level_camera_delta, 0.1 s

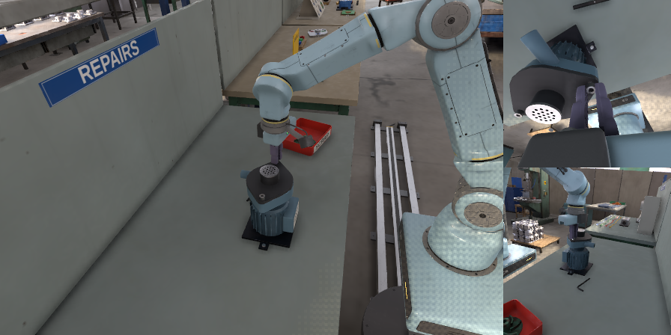R 36 463 643, 0 100 -1, 52 1 86, 11. Camera 648, -3 61 79, 100 6 0

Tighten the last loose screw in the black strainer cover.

R498501502500552500497
